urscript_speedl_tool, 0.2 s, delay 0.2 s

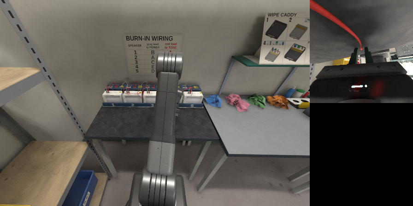R 81 602 537, -32 73 -60, 88 0 -48, 19. Base. Head 3 38. Camera 623, 0 62 79, 100 0 0

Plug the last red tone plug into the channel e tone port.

speedl(in_tool([-0.002, 0.001, -0.001, 0.00, 0.00, 0.00]), a=5)
rq_move(254)
set_base([0.000, 0.000, 0.00])
set_head([0.00, 0.00])
